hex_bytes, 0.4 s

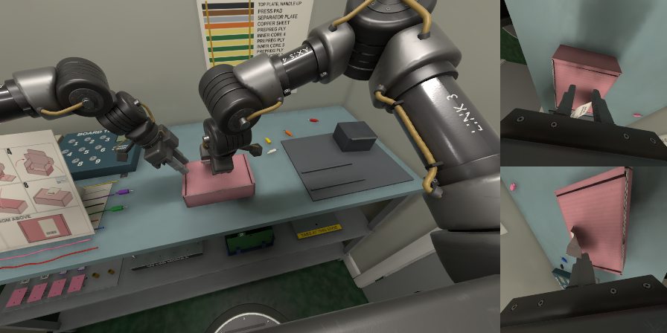R -102 393 392, -29 83 48, 20 54 -82, 0. L -198 415 392, 39 91 12, -22 -3 97, 30. Base. Head -10 47. Camera 541, 0 73 68, 100 0 0

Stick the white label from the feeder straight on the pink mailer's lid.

834965918800800800FFF800800800800800800B94800800800800800
